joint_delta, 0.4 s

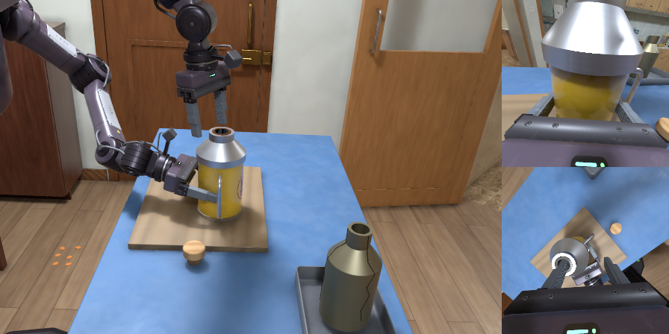R joints 122 11 -119 86 -71 25 29, 542 -51 257, 12 -4 -99, -72 -69 -6, 70. L joints 42 29 -97 92 47 -32 -132, 574 -7 84, 92 -34 -21, -34 -94 0, 102. Torso joints 779. Base. Camera 450 -925 613, 18 87 -46, 98 -18 5

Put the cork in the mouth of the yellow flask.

R531617470708549353430500 L500500501501497499501490 B500500500
